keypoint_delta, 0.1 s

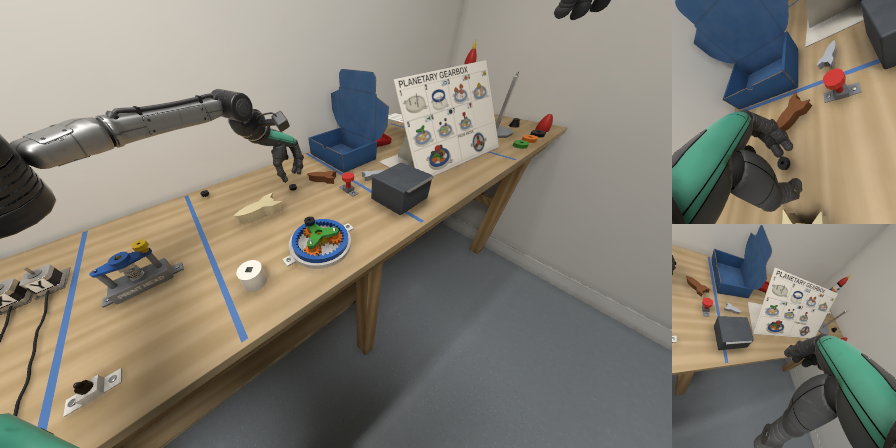R 238 -3 264, 0 100 1, 9 0 100, 96, tips 15 -12 123, 21 106 124, 4 106 125, -13 107 122, -28 104 102. L -146 293 558, 0 100 0, -48 0 -88, 35, tips 16 -22 124, 24 -72 126, 7 -72 125, -10 -40 66, -21 -39 59. Base. Camera 384, -4 66 75, 100 7 0

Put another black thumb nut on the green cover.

R500500500 L491503524514501500482500503t500500500i500500500m500500500r500500500l500500500 B500500500
